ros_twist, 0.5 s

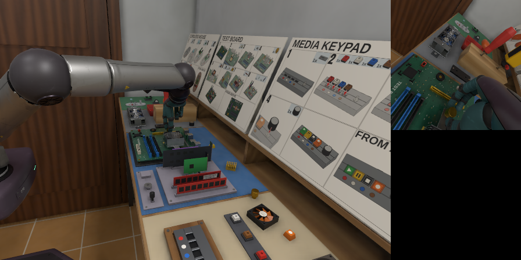R 600 84 54, 1 0 -100, 6 100 0, 18, tips 15 31 125, 24 63 126, 6 64 125, -10 40 66, -22 39 59. Base. Camera 404 -673 372, 34 86 -38, 94 -34 6

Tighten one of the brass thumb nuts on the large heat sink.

twist: {linear: {x: 0.001, y: 0.000, z: -0.005}, angular: {x: -0.01, y: 0.00, z: 0.89}}
gripper: {position: 0.000}
thumb: {thumb_x: 0.001, thumb_y: 0.016, thumb_z: -0.005}
index: {index_x: -0.003, index_y: -0.010, index_z: -0.004}
middle: {middle_x: 0.000, middle_y: -0.005, middle_z: -0.003}
ring: {ring_x: 0.000, ring_y: 0.000, ring_z: -0.002}
little: {little_x: 0.000, little_y: 0.000, little_z: 0.000}
cmd_vel: {linear: {x: 0.000, y: 0.000}, angular: {z: 0.000}}
